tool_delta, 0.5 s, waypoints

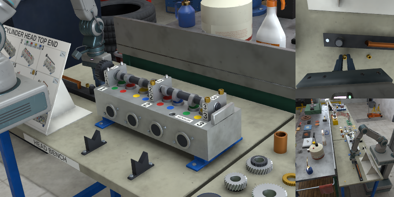R -239 677 1592, 1 100 0, -80 1 60, 12. Base. Camera 712, -4 43 90, 100 9 0

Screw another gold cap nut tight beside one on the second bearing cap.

R510462388500500475497 B500500500
